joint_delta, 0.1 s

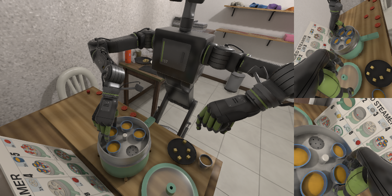R joints 84 22 -89 90 57 -62 48, 559 6 950, 1 0 -100, 89 45 0, 37, tips 15 11 124, 15 82 126, 7 44 74, -10 40 66, -21 39 60. L joints 95 82 -80 110 115 -71 -32, 408 313 1068, 1 -1 -100, -50 86 -1, 39, tips 15 -10 124, 15 -84 125, 6 -43 74, -10 -40 66, -21 -39 59. Torso joints 426. Base. Camera 772 302 1378, -67 -45 -59, -60 80 8

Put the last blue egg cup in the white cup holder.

R503500502500504496498501t500500500i500500500m500500500r500500499l500500500 L496505498504498506499499t500499500i500500500m500500500r500500500l500500499 B500500500
